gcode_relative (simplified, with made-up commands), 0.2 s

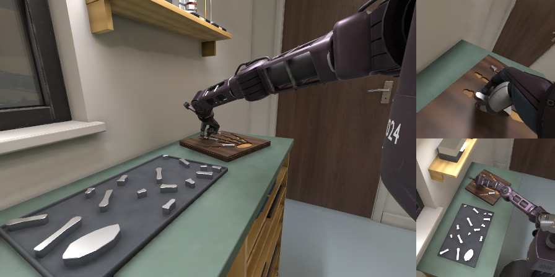R 563 -596 36, 30 -7 -95, -28 -96 -2, 12, tips 13 21 105, 13 53 105, 6 37 59, -8 34 53, -18 34 48. Base. Camera 202 182 260, 40 -88 -26, -91 -40 -2

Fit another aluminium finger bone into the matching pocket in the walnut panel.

G91 G1 X0.4 Y0.2 Z7.6 A0.0 B0.0 C0.0 S23.2
M100 (thumb) 0.1 1.0 0.4
M100 (index) 0.0 2.1 -0.7
M100 (middle) 0.0 0.0 0.9
M100 (little) -0.3 0.4 1.0
